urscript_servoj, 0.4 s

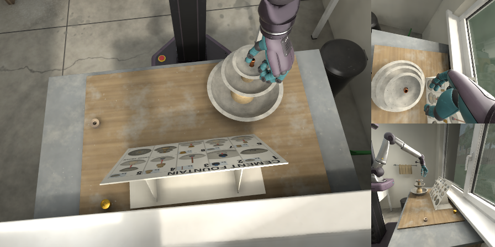R joints -6 28 22 88 -13 53 -25, 523 181 290, -15 -42 -89, 56 71 -43, 40, tips 15 19 124, 23 74 125, 7 74 125, -10 40 66, -21 39 60. Torso joints 743. Base. Camera 876 31 871, -34 -5 -94, 2 100 -6
servoj([-0.1057, 0.4887, 0.3828, 1.5322, -0.2345, 0.9212, -0.4303])
rq_move(148)
set_thumb([0.015, 0.019, 0.124])
set_index([0.023, 0.074, 0.125])
set_middle([0.007, 0.074, 0.125])
set_ring([-0.010, 0.040, 0.066])
set_little([-0.021, 0.039, 0.060])
set_torso([0.743])
set_base([0.000, 0.000, 0.0000])

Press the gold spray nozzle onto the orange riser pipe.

servoj([0.0056, 0.4626, 0.2721, 1.6122, -0.2076, 0.7487, -0.3056])
rq_move(149)
set_thumb([0.014, 0.019, 0.124])
set_ring([-0.011, 0.040, 0.066])
